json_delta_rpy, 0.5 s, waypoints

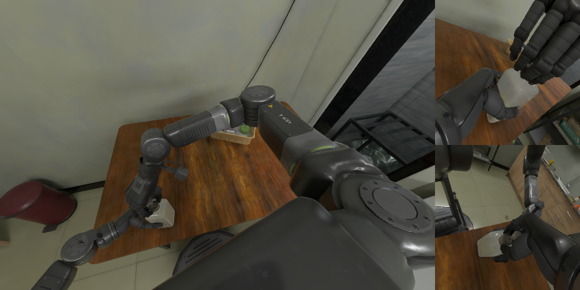R 289 74 169, 0 -1 -100, -48 88 -1, 23, tips 14 29 123, 21 67 126, 4 66 125, -12 61 122, -28 63 109. L 290 77 81, -39 -82 -42, -90 43 0, 60, tips 15 -8 125, 21 -83 126, 4 -83 125, -12 -82 122, -27 -81 109. Base. Head -28 50. Camera 69 -35 657, 55 -30 -78, -47 -88 1

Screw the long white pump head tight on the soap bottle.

{"right": {"position": {"x": -0.1, "y": -0.4, "z": 0.2}, "rotation": {"roll": 0.3, "pitch": -0.3, "yaw": -12.0}, "grip": 0.09, "thumb": {"thumb_x": 5.9, "thumb_y": 28.3, "thumb_z": -11.3}, "index": {"index_x": -1.2, "index_y": -23.0, "index_z": -8.0}, "middle": {"middle_x": 0.6, "middle_y": -10.3, "middle_z": -4.0}, "ring": {"ring_x": 0.0, "ring_y": -0.1, "ring_z": 0.0}, "little": {"little_x": 0.1, "little_y": 0.0, "little_z": 0.0}}, "left": {"position": {"x": -1.0, "y": 0.9, "z": -0.6}, "rotation": {"roll": -0.1, "pitch": -0.3, "yaw": 0.1}, "grip": 0.47, "thumb": {"thumb_x": 0.5, "thumb_y": -30.8, "thumb_z": -4.1}, "index": {"index_x": -1.0, "index_y": 17.6, "index_z": -2.0}, "middle": {"middle_x": 0.2, "middle_y": 9.5, "middle_z": -1.2}, "ring": {"ring_x": 0.1, "ring_y": 4.9, "ring_z": -1.0}, "little": {"little_x": -0.1, "little_y": -0.2, "little_z": 0.0}}, "base": {"forward": -0.1, "left": 0.6, "turn_left": 0.0}}
